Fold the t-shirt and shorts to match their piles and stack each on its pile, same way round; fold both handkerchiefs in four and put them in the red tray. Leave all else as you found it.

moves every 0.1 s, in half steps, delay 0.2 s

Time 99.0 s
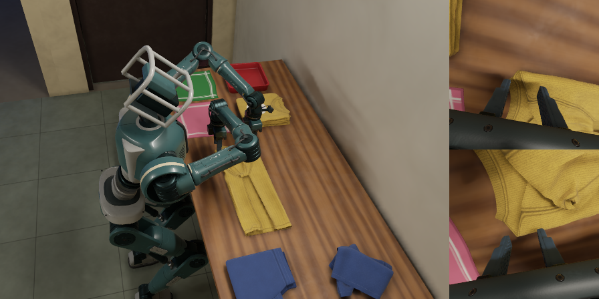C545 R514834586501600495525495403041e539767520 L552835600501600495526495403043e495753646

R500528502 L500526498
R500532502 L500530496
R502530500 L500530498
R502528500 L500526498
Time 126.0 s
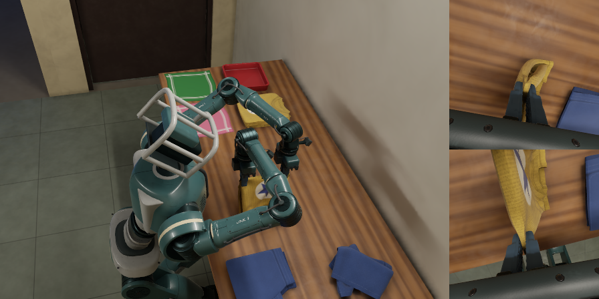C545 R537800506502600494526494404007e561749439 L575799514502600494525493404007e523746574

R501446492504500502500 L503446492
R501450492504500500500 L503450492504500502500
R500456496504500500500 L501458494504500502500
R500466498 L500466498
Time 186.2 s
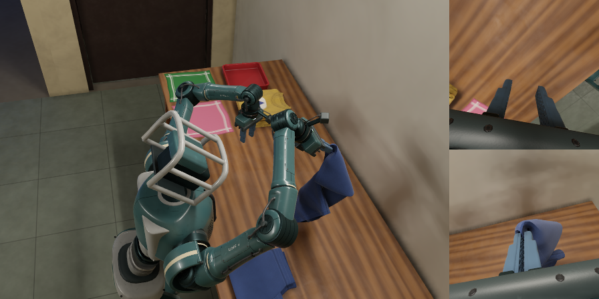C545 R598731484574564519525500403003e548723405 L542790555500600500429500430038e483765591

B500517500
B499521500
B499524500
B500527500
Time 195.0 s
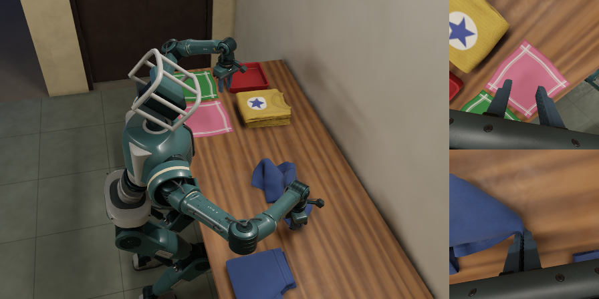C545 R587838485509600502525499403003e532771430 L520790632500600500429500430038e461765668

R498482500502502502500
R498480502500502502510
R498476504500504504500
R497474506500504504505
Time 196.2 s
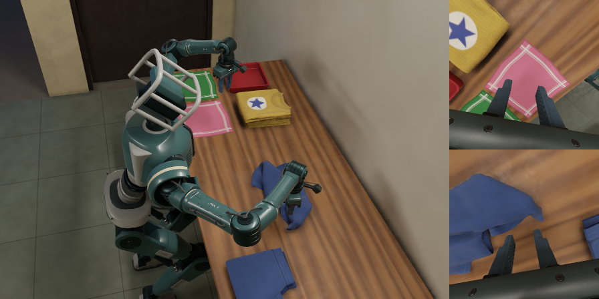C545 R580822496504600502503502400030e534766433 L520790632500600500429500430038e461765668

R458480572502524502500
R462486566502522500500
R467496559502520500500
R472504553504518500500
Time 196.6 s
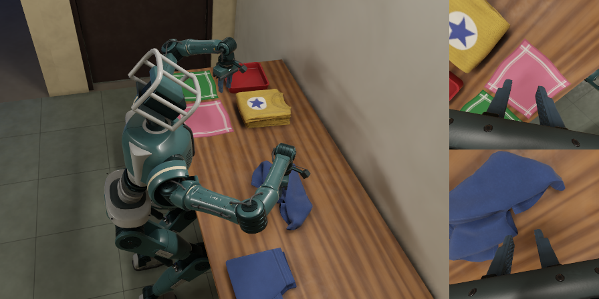C545 R571817512503600503486504401033e538760441 L520790632500600500429500430038e461765668

R474514549504518502500
R475520547502518502500
R477526546502516500500
R477534544502516500500
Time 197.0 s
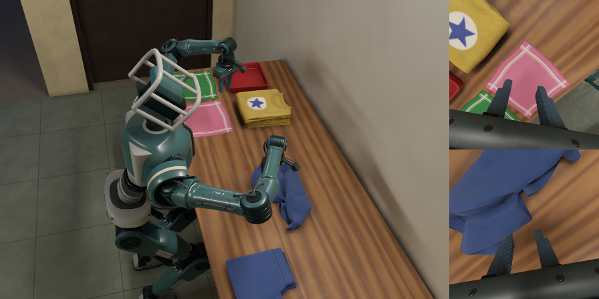C545 R565818523503600505472506404033e542758448 L520790632500600500429500430038e461765668

R479538542502516500500
R479542540502516500500e516502536
R482542534502514502500
R487540529502512500500
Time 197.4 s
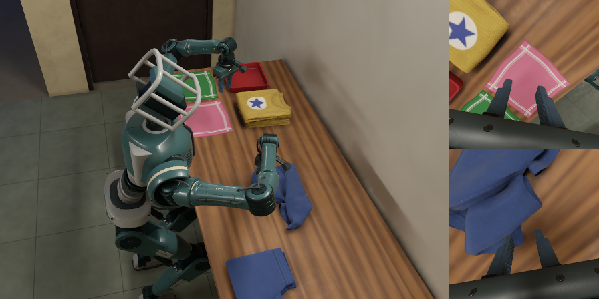C545 R560825532504600505461506408033e546759456 L520790632500600500429500430038e461765668

R489538523502510500500
R490532519502508500500
R494522513502506500500
R497514508
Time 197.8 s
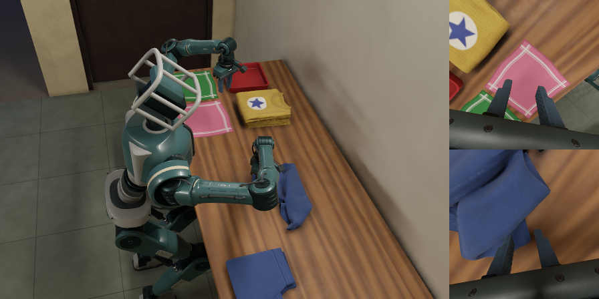C545 R557833538503600506453507412033e548760462 L520790632500600500429500430038e461765669

R500506502500502500500
R498502500
R500500500
hold
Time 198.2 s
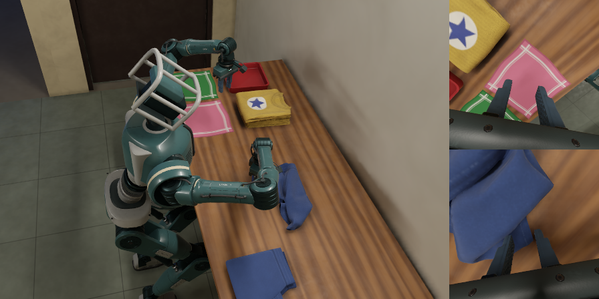C545 R556836540503600506451507413033e549762464 L520790632500600500429500430038e461765669

R500502500
R500512502
R500524502
R500532502
R500534502
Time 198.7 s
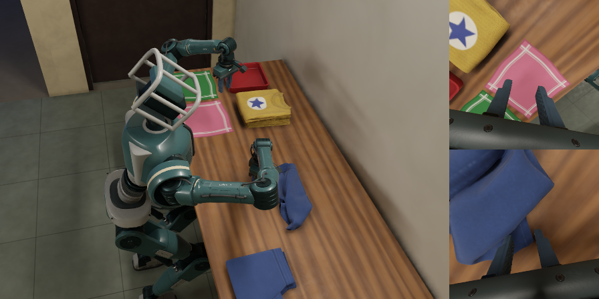C545 R556838540503600506451507413033e550762465 L520790632500600500429500430038e461765669

R500532502
R500526502
R500514502
hold
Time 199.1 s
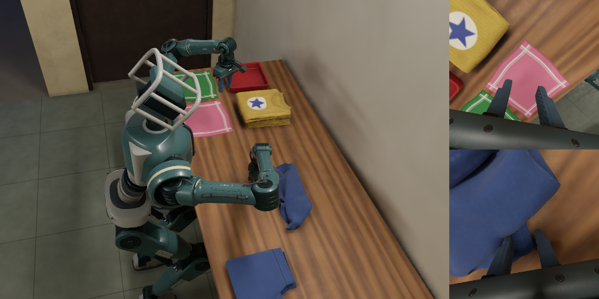C545 R556844540503600506451507413033e551766466 L520790632500600500429500430038e461765669

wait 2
R500506500500500500496
R502506502500500500490
hold
R502504504500500500495
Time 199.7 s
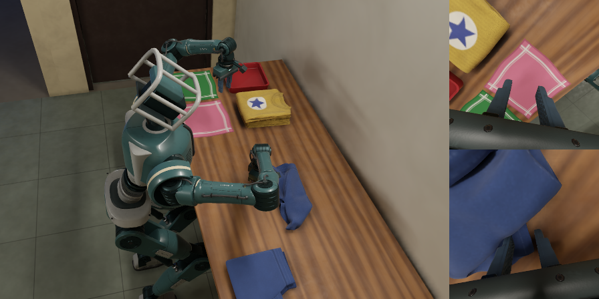C545 R556845540503600507451508413027e551766466 L520790632500600500429500430038e461765669

hold
R502504502498500502494
hold
R500506502500500500494
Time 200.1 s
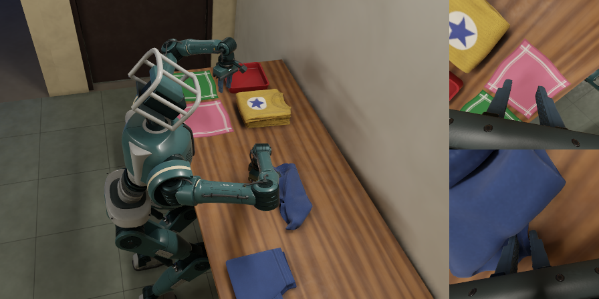C545 R557845541504600507451508413014e551766467 L520790632500600500429500430038e461765669

R502506502500500500494
R502506502
hold
hold
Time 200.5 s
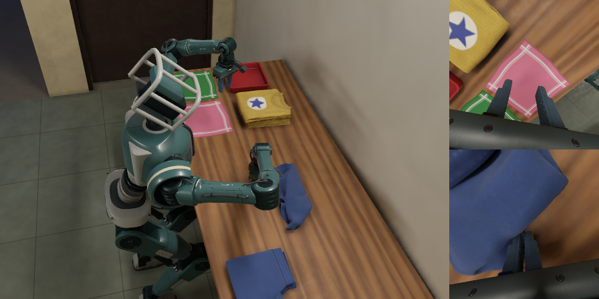C545 R557845542504600507451508413005e551766467 L520790632500600500429500430038e461765669

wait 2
R496502498
R492498495500498500500
R485490490500494500500
R480480484500492500500
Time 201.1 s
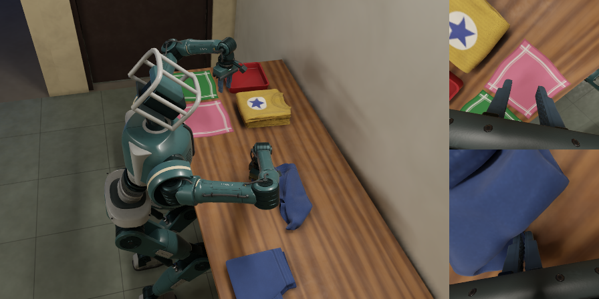C545 R557845542504600507451508413005e551766468 L520790632500600500429500430038e461765669

R476470477500490500500
R475466471500488500495
R474464465498488500500e482476464
R474462461500486500500e478476459
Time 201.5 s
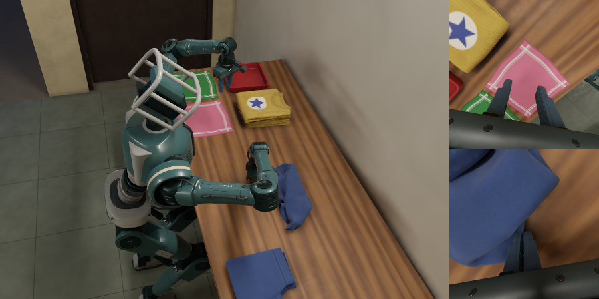C545 R553841539504600507455508411003e550764464 L520790632500600500429500430038e461765669

R473460457500484500500
R474458449500484502500
R476458443500482502500
R481462439500482500500
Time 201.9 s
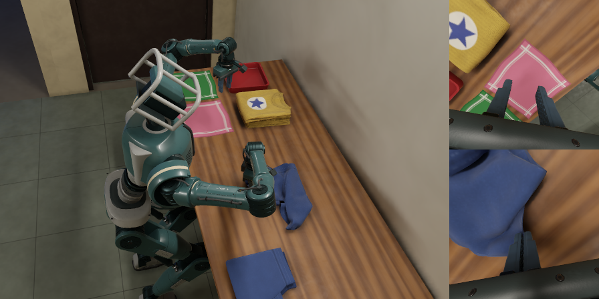C545 R548833531504600508465508407002e545760454 L520790632500600500429500430038e461765669

R489472440502482500500
R496480441502482500500
R507490440500482502500
R513498439500482502500
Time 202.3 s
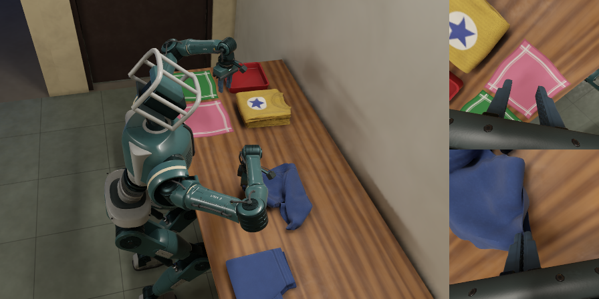C545 R544825519503600509477509403002e537760440 L520790632500600500429500430038e461765669

R517504438500480502500
R519506436500480500500
R521508438500480500500
R521510438500480500500
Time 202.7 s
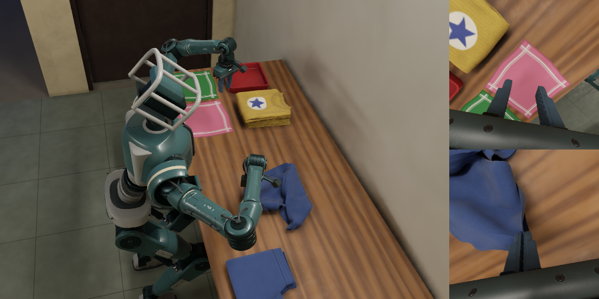C545 R546824504500599510492510401002e526767425 L520790632500600500429500430038e461765669

R521510440502482500500
R521510440502482500500
R524514444502484500500
R526518449502486500500
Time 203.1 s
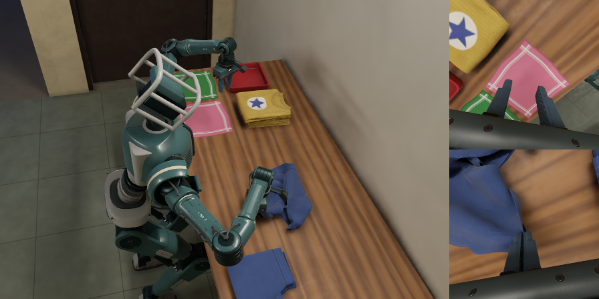C545 R550826493499599511504511401002e519772419 L520790632500600500429500430038e461765669

R525522453502486500500
R527524455502488500500
R527524461502490500500
R524522466500490500500
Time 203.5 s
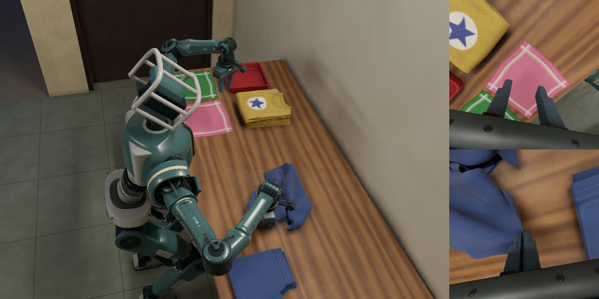C545 R555829481498599513515513402002e513776414 L520790632500600500429500430038e461765669

R521520474500490500500
R518518480502492500500
R512512485
R507508491500498500500
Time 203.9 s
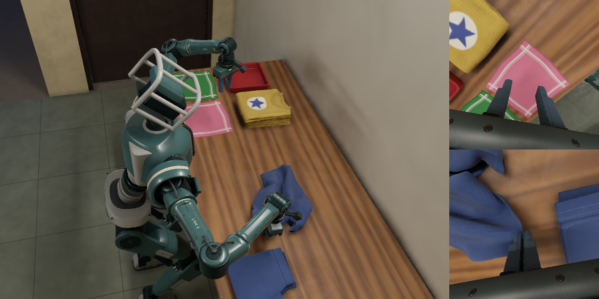C545 R560834474496599513522514404002e511778413 L520790632500600500429500430038e461765669

hold
hold
hold
L507502489500496500500
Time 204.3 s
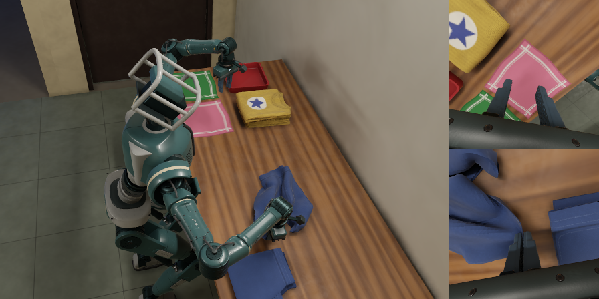C545 R562836472496599514524514404002e511779413 L520790632500600500429500430038e461765669

L515506475500492500500
L525512457498484500500
L535516441498478500500
L544520428498474500500
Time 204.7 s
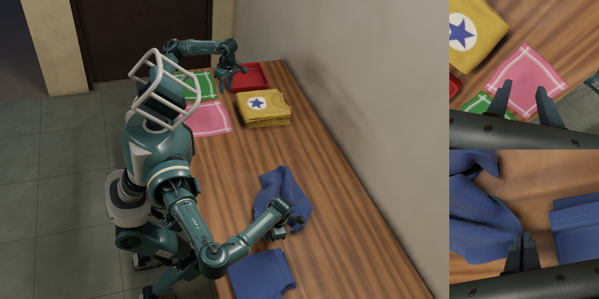C545 R562836472496599514524514404002e511779413 L522791629500600500432500427038e465764667

L547524423498472500497
L547530421498470500500
L547530421498470498500e564484465
L545532421496470498500e561486462
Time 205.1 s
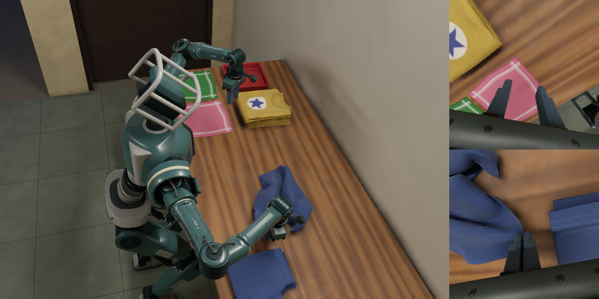C545 R562836472496599513524514404002e511779413 L530795616499600499445499416037e475762664

L545534422496470500500e561490459
L543538424498470500500
L542536426498468498500
L540538428496468498497
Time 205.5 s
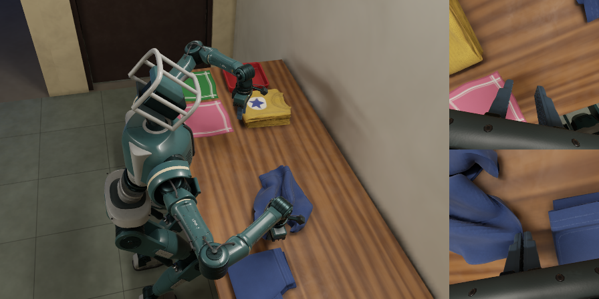C545 R562836472496599513524514404002e511779413 L540802599500600497465497406035e489759656

L538540428496470500500
L538542430498470500500
L536542432498472500500
L536544434498474498500
